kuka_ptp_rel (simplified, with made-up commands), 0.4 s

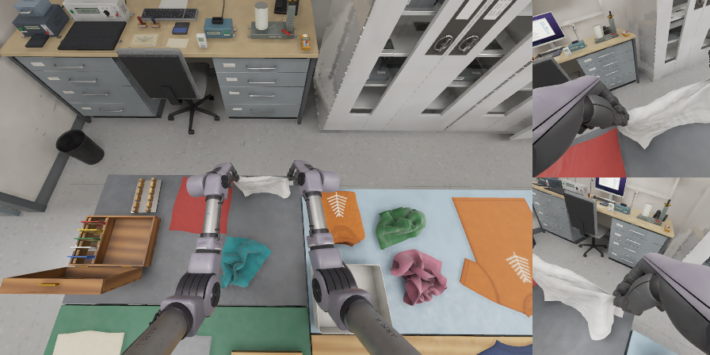R joints 18 -9 72 14 -54 0, 585 -117 965, -2 38 -93, 100 5 0, 0, tips 14 38 124, 21 50 126, 5 53 123, -12 43 56, -28 40 51. L joints 18 -9 72 14 -53 -1, 584 115 962, -2 -37 -93, -100 6 0, 0, tips 12 -44 125, 21 -49 125, 5 -56 125, -12 -43 56, -28 -40 51. Torso joints 681. Base. Camera 220 -2 1772, 41 -1 -91, -3 -100 0

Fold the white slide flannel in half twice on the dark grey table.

R: PTP_REL {A1 -0.62, A2 -0.27, A3 0.45, A4 -0.75, A5 0.09, A6 -0.03}
L: PTP_REL {A1 -0.62, A2 -0.04, A3 0.48, A4 0.01, A5 0.08, A6 -0.12}
